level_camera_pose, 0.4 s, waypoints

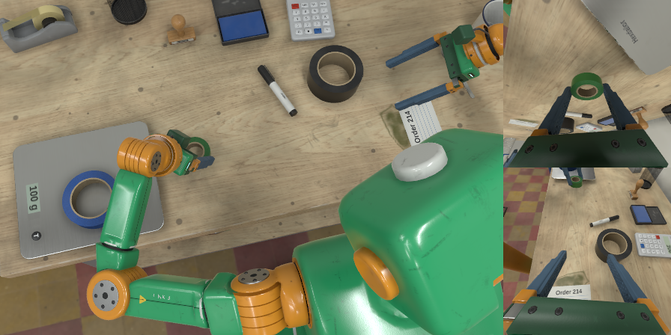R 285 795 431, -71 70 -7, -10 0 100, 80. L -107 867 317, 24 90 37, -85 2 52, 60. Camera 924, 1 95 31, 100 -1 0
R571699358429570493490500600080 L473717329524590537415502552060

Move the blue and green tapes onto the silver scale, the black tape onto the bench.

R572698357429570492490501599080 L443716332509590542402500520051
